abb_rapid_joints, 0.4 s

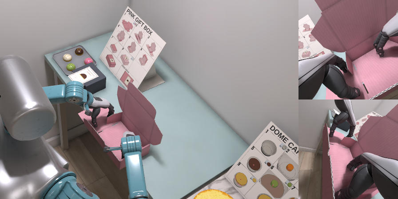R joints 39 25 -49 105 32 -69 19, 481 -61 17, -3 4 -100, 81 58 0, 74, tips 15 2 124, 21 91 126, 4 91 125. L joints 39 27 -43 106 26 -75 46, 513 103 36, -6 -20 -98, -99 11 3, 60, tips 15 -9 125, 21 -85 125, 4 -84 125. Torso joints 291. Base. Camera -206 -610 1319, 55 38 -74, 66 -74 11
T_ROB_R: MoveAbsJ [39.2,25.5,-49.1,105.1,32.3,-68.9,18.8], vmax, fine, tool0;
T_ROB_R: g_MoveTo 74.5;
T_ROB_R: Set_thumb [14.9,1.6,124.4];
T_ROB_R: Set_index [20.9,91.4,125.7];
T_ROB_R: Set_middle [4.3,90.9,125.4];
T_ROB_L: MoveAbsJ [38.6,27.0,-43.4,105.9,26.1,-74.6,46.0], vmax, fine, tool0;
T_ROB_L: g_MoveTo 60.1;
T_ROB_L: Set_thumb [15.3,-9.3,124.5];
T_ROB_L: Set_index [20.6,-84.7,125.4];
T_ROB_L: Set_middle [4.1,-84.2,125.2];
Set_torso [290.8];
Set_base [0.0,0.0,0.0];

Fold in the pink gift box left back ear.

T_ROB_R: MoveAbsJ [39.6,24.8,-49.6,102.7,33.7,-69.6,18.0], vmax, fine, tool0;
T_ROB_R: g_MoveTo 78.8;
T_ROB_R: Set_thumb [15.0,1.7,124.4];
T_ROB_R: Set_index [20.9,91.6,125.6];
T_ROB_R: Set_middle [4.2,99.7,127.4];
T_ROB_L: MoveAbsJ [33.1,18.2,-46.3,105.7,5.7,-69.5,58.6], vmax, fine, tool0;
T_ROB_L: g_MoveTo 59.8;
T_ROB_L: Set_thumb [15.4,-9.3,123.8];
T_ROB_L: Set_index [20.8,-84.5,124.7];
T_ROB_L: Set_middle [4.1,-84.3,125.2];
Set_base [-0.1,-0.1,0.0];
